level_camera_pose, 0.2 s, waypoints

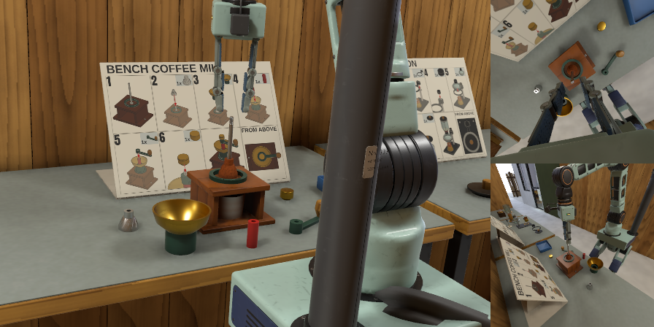R -6 262 1209, 0 100 0, 100 0 10, 36. Base. Camera 506, 2 31 95, 100 -7 0
R498566552500600500600500510036 B500500500

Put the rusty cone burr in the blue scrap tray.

R498581552500600500600500509036
